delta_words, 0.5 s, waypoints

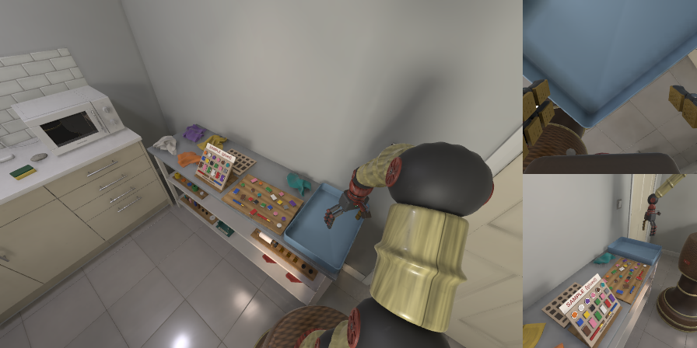R 358 753 481, 0 100 0, 98 0 22, 132. Base. Camera 1743, 0 69 72, 100 0 0

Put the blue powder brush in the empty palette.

R right 0 tipaway 0 B589641424
